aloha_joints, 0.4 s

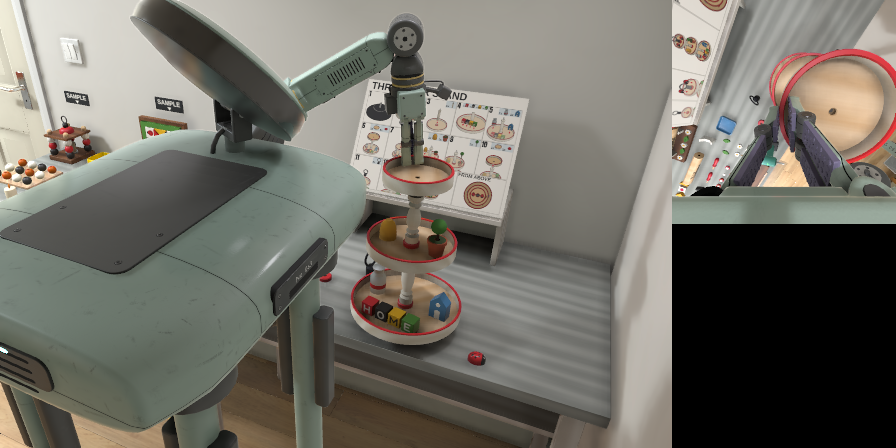R joints -40 118 51 94 56 115 -12, 604 -125 389, 7 -11 -99, -87 -49 -1, 10. Torso joints 619. Base. Camera -427 -422 816, 79 36 -49, 42 -91 1
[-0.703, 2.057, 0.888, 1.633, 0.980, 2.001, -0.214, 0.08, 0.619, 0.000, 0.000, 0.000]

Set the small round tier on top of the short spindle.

[-0.711, 2.045, 0.890, 1.655, 0.982, 1.991, -0.220, 0.00, 0.619, 0.000, 0.000, 0.000]
